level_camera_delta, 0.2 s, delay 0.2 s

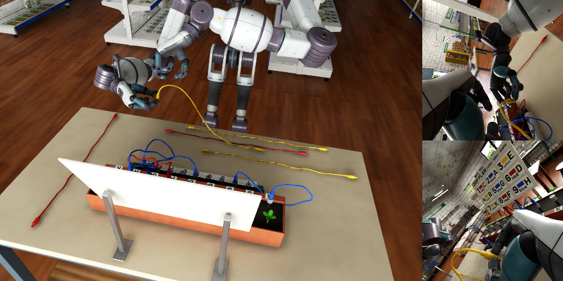R -173 651 953, 98 21 2, 2 3 -100, 0, tips 24 44 133, 27 70 135, 9 56 78. L -125 561 960, 4 77 -64, 100 -1 6, 12, tips 24 -36 134, 26 -81 135, 9 -54 93. Base. Camera 861, 3 66 75, 100 -4 0

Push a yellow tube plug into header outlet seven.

R531478487498496476500t502512494i502488493m500500500 L481518484500500500501t500500500i500500500m500500500 B500500500
